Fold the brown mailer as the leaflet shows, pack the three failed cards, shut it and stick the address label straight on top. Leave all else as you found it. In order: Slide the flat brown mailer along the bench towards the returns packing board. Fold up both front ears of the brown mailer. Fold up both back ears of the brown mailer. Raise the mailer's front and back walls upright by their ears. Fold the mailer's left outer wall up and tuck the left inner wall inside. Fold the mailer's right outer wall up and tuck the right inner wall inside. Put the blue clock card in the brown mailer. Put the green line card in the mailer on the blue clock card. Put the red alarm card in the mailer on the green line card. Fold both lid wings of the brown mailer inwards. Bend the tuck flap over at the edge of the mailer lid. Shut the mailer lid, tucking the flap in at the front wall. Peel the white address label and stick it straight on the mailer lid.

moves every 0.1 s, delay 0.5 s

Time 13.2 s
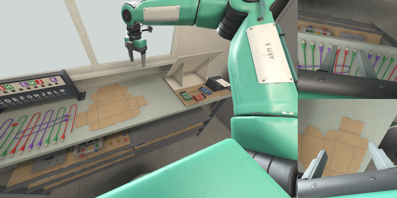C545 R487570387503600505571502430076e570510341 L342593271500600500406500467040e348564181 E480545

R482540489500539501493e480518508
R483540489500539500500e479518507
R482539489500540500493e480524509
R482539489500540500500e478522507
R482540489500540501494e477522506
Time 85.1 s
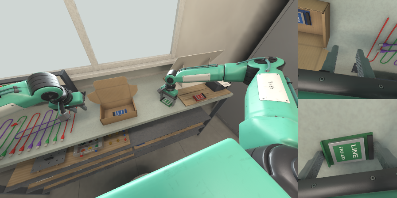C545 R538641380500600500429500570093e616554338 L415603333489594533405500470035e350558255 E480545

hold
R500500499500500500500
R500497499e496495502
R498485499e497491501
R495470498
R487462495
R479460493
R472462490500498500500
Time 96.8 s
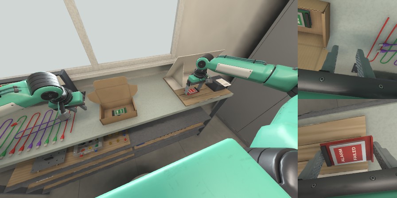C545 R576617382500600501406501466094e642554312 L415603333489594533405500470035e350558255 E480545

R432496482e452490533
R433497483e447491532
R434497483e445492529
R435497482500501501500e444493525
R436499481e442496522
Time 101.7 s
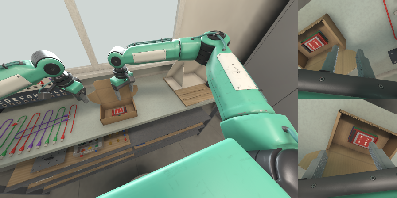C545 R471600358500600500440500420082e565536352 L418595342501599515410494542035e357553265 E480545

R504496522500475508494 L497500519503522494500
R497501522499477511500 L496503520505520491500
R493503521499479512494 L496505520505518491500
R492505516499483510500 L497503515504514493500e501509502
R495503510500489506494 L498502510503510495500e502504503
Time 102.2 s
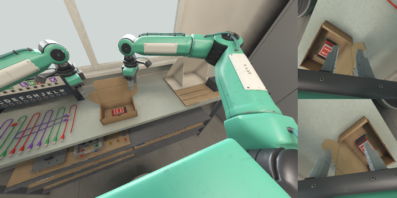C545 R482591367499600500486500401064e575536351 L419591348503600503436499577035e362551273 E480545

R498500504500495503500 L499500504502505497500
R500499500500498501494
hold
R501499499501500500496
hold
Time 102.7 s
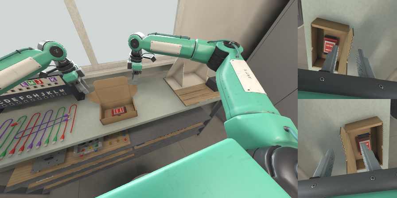C545 R481592378483598494526499404052e580544351 L418593358517598506465501594035e363556275 E480545

hold
R500499499
hold
L501498499
R499499499 L502498499
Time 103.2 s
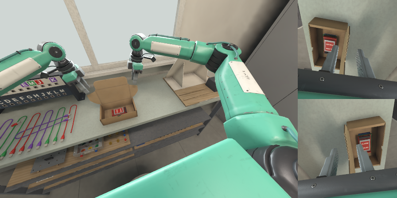C545 R480593379480598494531500405036e580546352 L417593360520598506470500595035e363557275 E480545

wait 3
R499509498499500500494 L502508499500500500494
R497518498 L504517500
R495522498499500500494 L504523501499499500494
R495521499499500500500e493508502 L504521501499499500494
R497517498499500500494 L504517500499500500494
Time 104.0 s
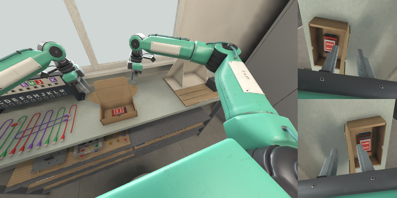C545 R480593379480598494531500405036e579546352 L418593360520598506470500595035e363557275 E480545

R498511498 L503511499500500500495
R499505498 L502505499
L501501499500500500500
hold
R501499500500500500494 L501499499500500500494
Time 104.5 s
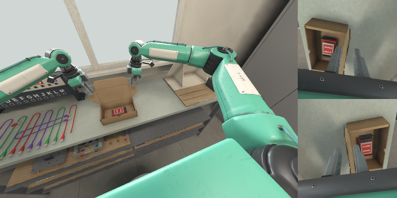C545 R478601379481598492531499405024e578549353 L419601360520598505469501595023e364561276 E480545

hold
R500499499500500500496 L500499499500500500496
L500499499
R500499499500500500497 L500499499500500500497
R501499499
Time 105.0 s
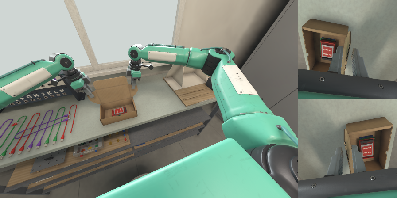C545 R477604379480598492531498405018e577550353 L420604360520598505469502595018e364562276 E480545

hold
hold
L501499499500500500497
hold
hold
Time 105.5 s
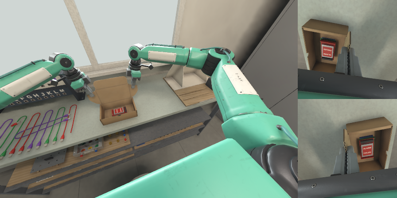C545 R477604379481598491531498405002e577550353 L420604360520598505469502595002e364562276 E480545

R502499499 L500499499500500500504
hold
hold
hold
hold
hold
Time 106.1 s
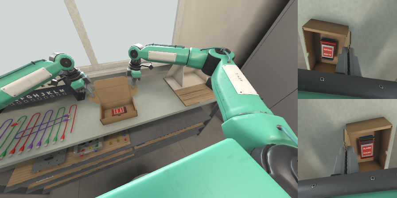C545 R477604379481598491531498405002e577550353 L420604360521598505469502595002e364562276 E480545

R502499496501512500500 L501499496501488500500
R502499493502524500500 L502499493502477501500e493496491
R502499492502530500500 L503499492502470501500
R501499493501531500500 L504499494500469500500
R500499493500532500500e499491499 L504499495500469500500
R499499493500532500500e497489499 L504499495500469500500
R499499492500532500500e494492500 L505499494500468500500
R499499492501531500500e494492500 L506499495501468500500
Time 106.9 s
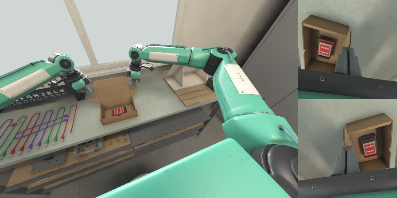C545 R478604378479598496515499401002e579550352 L420604359519598509454500589002e363562274 E480545

R498500492501531501500e492492500 L507500495502468500500
R498500492502532501500e490491500 L507500495502469500500
R497500492502532502500 L507500496503469500500
R497500492503531503500 L507500496504469500500
R497501492505529504500 L507501495507470500500
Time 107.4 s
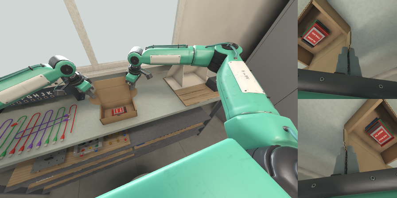C545 R477604374480598509460501408002e580545352 L422604357511598519414499551002e361560272 E480545

R498502491507527506500 L507502493509473500500
R500504488512520507500e494495500 L507504490514480502500e499501498
R503507486517513508500e498497500 L506507488519487504500
R505510484521507509500e498500500 L506509485522493506500
R506512484523503509500 L505511485524497507500
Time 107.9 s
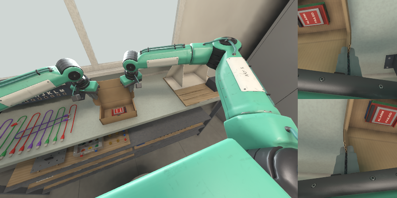C545 R476604371486596523417502444002e576541352 L426604355497596527400498497002e362559274 E480545

R506514486524501508500 L504513485524499508500
R505515487524500508500 L503515487524500508500
R505517488524500508500 L503516488525500509500e500526497
R504516489523501508516 L503515489523500508500e503527499
R503511493514501505500 L502509493515500505500e503518500
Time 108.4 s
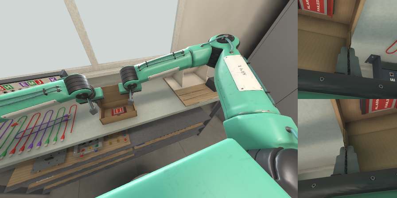C545 R476607365485584552404499473002e573539352 L429607350482584551406501466002e361560272 E480545

R501504497505500502500 L502504497
L501500499501500500500
R502498496
R506490483e497495499
R512483471498500501505e502492499
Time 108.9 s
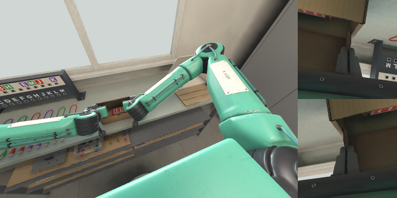C545 R478615359475551582404498472010e566548354 L431615344472551581406502467002e360572270 E480545

R521485478487497508500e543495495
R529492492476495516503e588501487
R530495501470494521500e606504475
R523496501468494522500e599507467
R509495500468493522500e577509466
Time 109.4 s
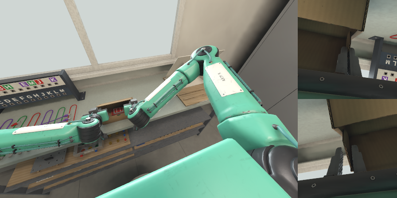C545 R479614356474547584404497472018e564549354 L431616344472547584406503467002e360574270 E480545

R499495499468493522500e556507470
R494495498468493522500
R493494499468494522503
R494493500473495519500
R495493501478496516500e509504494
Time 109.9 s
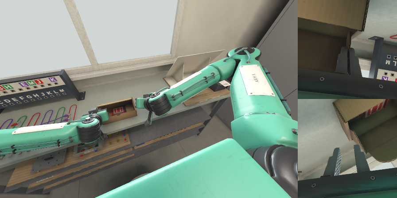C545 R490610350453566559412461473026e601549345 L431616344472547584406503467002e359574270 E480545

R496494500481496514500e507519496
R497495500480496513500e509537496
R497495500479496514500
R496494499479496515503
R496493499477495516500
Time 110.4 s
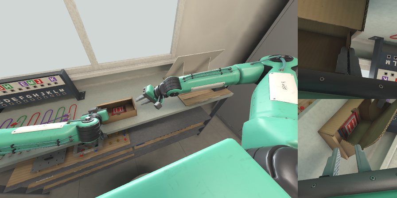C545 R488607350423563514437423498029e621550334 L431615344472547584406502467002e360574270 E480545

R496491499473494518500
R494490499472495519500
R491490499475495518494e487552495
R485492496482496514500e483547497
R479496493490498507500e479536501
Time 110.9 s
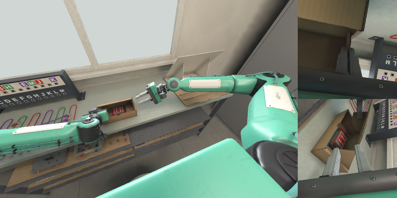C545 R487606351410541489457413525032e625568331 L431616344472547584406502467002e360574270 E480545

R477497491496499503500e481523504
R482498492499500501494e485514504
R489499495e491508503
R496499498500500500494
hold
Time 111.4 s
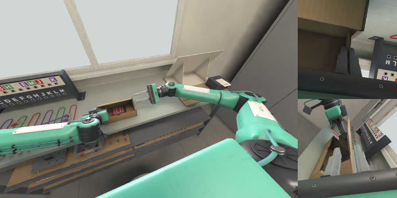C545 R483601351405504471479422559026e620593328 L431616344472547584406502467002e360574270 E480545

R500499499500500500495
hold
R500499498500500500497
hold
R500499499500500500497
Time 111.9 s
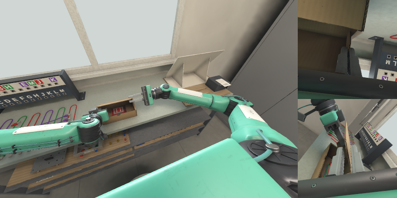C545 R475601348405500470481423561014e614600330 L431616344472547584406502467002e360574270 E480545

L500499499
hold
R500499499500500500504
hold
hold
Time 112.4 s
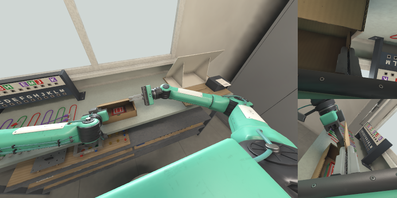C545 R475601348405500470481424562003e614600329 L431616344472547584406503467002e360574270 E480545

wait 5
R499500499
hold
hold
L500499499500500500516
hold
hold
hold
L501497496
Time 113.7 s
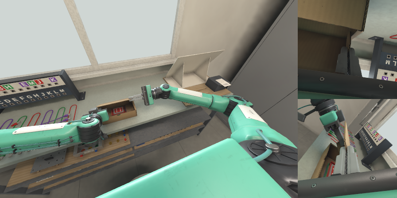C545 R475601348405500470481424562002e614600330 L431616344472547584406503467002e360574270 E480545

L506490482
L505483472497501498500e495490494
L487484477485505493500
L469486488474510488508
L471483498472518486500
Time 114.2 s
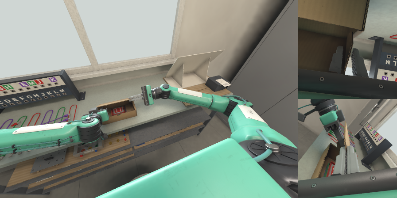C545 R475601348405500470481424562002e614600330 L431616344472547584406502467018e360574270 E480545

L483476505476526485508
L495472512481532486500
L502472515484535487509
L511479516486537489500
L519488517486539490510
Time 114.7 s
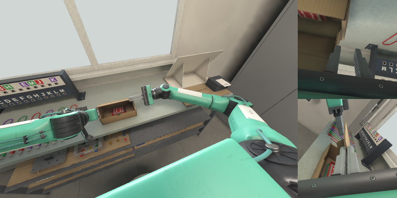C545 R475601348405500470481424562002e614600330 L425609335486569571403506475026e352566258 E480545

L525496517485539491500
L529500517485539492509
L531502516486538493500e537510564
L534504515486537493508e546509568
L542507515485534494500e557510569
